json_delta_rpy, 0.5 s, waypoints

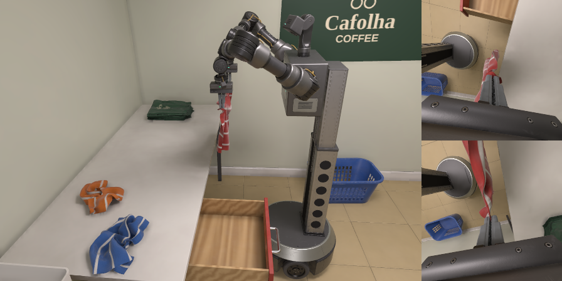R 460 -199 1192, 0 0 -100, 100 0 0, 2. L 460 201 1193, 0 0 -100, 100 0 0, 3. Base. Camera 299 1600 1723, 14 -88 -46, -99 -14 -4

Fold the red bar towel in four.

{"right": {"position": {"x": -0.3, "y": -0.6, "z": -0.3}, "rotation": {"roll": 0.0, "pitch": 0.0, "yaw": -0.1}, "grip": 0.00}, "left": {"position": {"x": -0.4, "y": -0.8, "z": 0.8}, "rotation": {"roll": 0.0, "pitch": 0.0, "yaw": -0.1}, "grip": 0.00}, "base": {"forward": 0.1, "left": 0.0, "turn_left": 0.0}}
